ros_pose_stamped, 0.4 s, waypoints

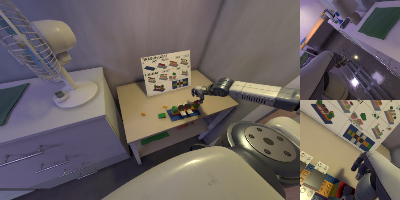R 371 -539 88, 0 0 -100, 96 -27 0, 23, tips 17 21 105, 17 74 108, 6 43 74, -10 39 65, -22 39 59. L 321 243 522, -5 4 -100, -45 -89 -2, 96, tips 15 12 123, 21 -106 124, 4 -106 125, -13 -107 122, -28 -104 102. Base. Head -29 48. Camera 117 -37 600, 58 -33 -74, -49 -87 0
right_pose: {position: {x: 0.3711, y: -0.5387, z: 0.0877}, orientation: {x: 0.795, y: 0.606, z: 0.002, w: 0.001}}
right_gripper: {position: 0.0229}
right_thumb: {thumb_x: 0.0167, thumb_y: 0.0206, thumb_z: 0.1054}
right_index: {index_x: 0.0168, index_y: 0.0735, index_z: 0.1077}
right_middle: {middle_x: 0.0061, middle_y: 0.0434, middle_z: 0.0741}
right_ring: {ring_x: -0.0097, ring_y: 0.0394, ring_z: 0.0646}
right_little: {little_x: -0.0216, little_y: 0.0392, little_z: 0.0590}
left_pose: {position: {x: 0.3214, y: 0.2433, z: 0.5221}, orientation: {x: -0.972, y: 0.233, z: 0.028, w: 0.015}}
left_gripper: {position: 0.0960}
left_thumb: {thumb_x: 0.0150, thumb_y: 0.0120, thumb_z: 0.1231}
left_index: {index_x: 0.0211, index_y: -0.1057, index_z: 0.1242}
left_middle: {middle_x: 0.0040, middle_y: -0.1062, middle_z: 0.1253}
left_ring: {ring_x: -0.0126, ring_y: -0.1069, ring_z: 0.1215}
left_little: {little_x: -0.0282, little_y: -0.1044, little_z: 0.1022}
base: {forward: 0.0000, left: 0.0000, turn_left: 0.000}
head: {pan: -0.511, tilt: 0.840}

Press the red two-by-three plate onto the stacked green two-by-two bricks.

right_pose: {position: {x: 0.3681, y: -0.5390, z: 0.0720}, orientation: {x: 0.796, y: 0.606, z: 0.001, w: 0.000}}
right_gripper: {position: 0.0238}
right_thumb: {thumb_x: 0.0167, thumb_y: 0.0195, thumb_z: 0.1064}
right_index: {index_x: 0.0170, index_y: 0.0739, index_z: 0.1071}
right_middle: {middle_x: 0.0061, middle_y: 0.0435, middle_z: 0.0745}
right_ring: {ring_x: -0.0097, ring_y: 0.0404, ring_z: 0.0655}
right_little: {little_x: -0.0214, little_y: 0.0388, little_z: 0.0593}
left_pose: {position: {x: 0.3229, y: 0.2419, z: 0.5217}, orientation: {x: -0.972, y: 0.233, z: 0.029, w: 0.015}}
head: {pan: -0.509, tilt: 0.840}
